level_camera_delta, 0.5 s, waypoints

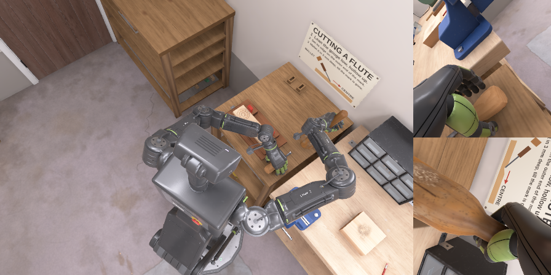R 568 1255 611, 80 56 -22, 14 19 97, 0, tips 16 48 120, 22 52 125, 7 50 123, -13 48 122, -28 50 109. L 293 1402 481, 6 100 2, -56 1 83, 61, tips 15 -9 124, 21 -84 126, 4 -85 126, -13 -84 122, -27 -87 109. Base. Camera 2278, -2 91 42, 100 2 0

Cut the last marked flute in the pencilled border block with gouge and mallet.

R499500502500500500501t507535476i497471483m498491495r500501500l500500500 L500500500500500500499t500501500i500500500m500500500r500499500l500500500 B500500500
